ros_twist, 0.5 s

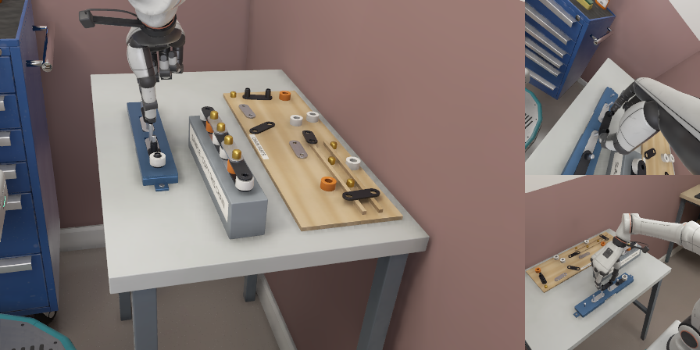R 479 97 940, 6 -1 -100, 2 100 -1, 38, tips 22 26 177, 21 107 178, 9 64 89, -15 61 79, -31 59 72. Base. Camera 373 -928 1392, 28 81 -51, 96 -28 8

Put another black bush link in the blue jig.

twist: {linear: {x: -0.001, y: 0.001, z: -0.023}, angular: {x: 0.00, y: 0.00, z: 0.00}}
gripper: {position: 0.023}
thumb: {thumb_x: 0.000, thumb_y: 0.000, thumb_z: 0.000}
index: {index_x: 0.000, index_y: 0.000, index_z: 0.000}
middle: {middle_x: 0.000, middle_y: 0.000, middle_z: 0.000}
ring: {ring_x: 0.000, ring_y: 0.000, ring_z: 0.000}
little: {little_x: 0.000, little_y: 0.000, little_z: 0.000}
cmd_vel: {linear: {x: 0.000, y: 0.000}, angular: {z: 0.000}}
